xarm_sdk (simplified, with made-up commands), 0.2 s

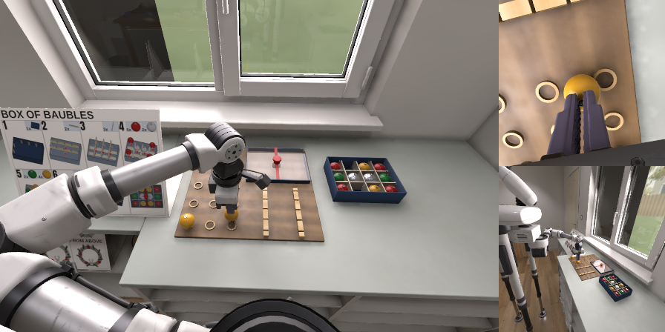R 562 164 60, 0 0 -100, -97 -24 0, 5. Base. Head 16 45. Camera 248 22 560, 68 19 -71, 28 -96 0
arm.set_servo_cartesian([562.5, 163.7, 59.5, -179.7, 0.0, -76.1])
arm.set_gripper_position(41)
base.move(0.0, 0.0, 0.0)
head.move(16.0, 45.1)

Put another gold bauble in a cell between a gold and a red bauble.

arm.set_servo_cartesian([562.5, 163.7, 61.9, -179.8, 0.1, -76.0])
arm.set_gripper_position(50)
base.move(-0.1, 0.2, 0.0)
